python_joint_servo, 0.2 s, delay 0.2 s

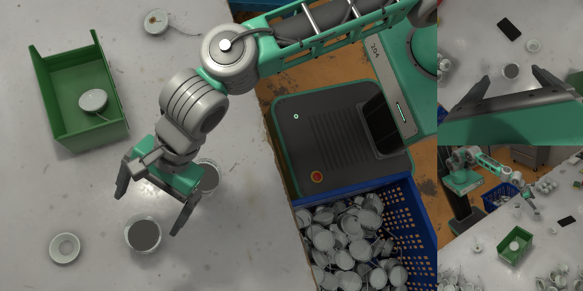R joints -7 49 9 51 -25 42 165, 777 199 199, 38 36 -85, 68 -73 0, 110. Torso joints 510. Camera 742 303 895, -16 -26 -95, -96 25 10
arm.servo_j([-0.119, 0.851, 0.159, 0.890, -0.430, 0.735, 2.886])
arm.gripper.move(0.110)
torso.move(0.510)

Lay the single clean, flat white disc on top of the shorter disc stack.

finish()
